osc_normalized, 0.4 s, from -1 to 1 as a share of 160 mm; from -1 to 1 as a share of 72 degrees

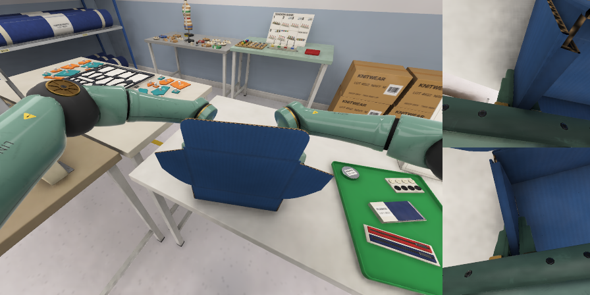R 505 -124 836, -38 2 -93, 5 100 0, 9. L 514 121 827, -37 2 -93, -4 -100 -1, 10. Base. Head 7 44. Camera 185 10 1288, 71 9 -69, 13 -99 0

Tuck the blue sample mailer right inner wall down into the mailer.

[0.000, 0.000, 0.000, 0.000, 0.000, 0.000, 0.99, 0.004, -0.002, -0.030, 0.003, -0.001, 0.002, 0.57, 0.000, 0.000, 0.000, 0.000, 0.000]
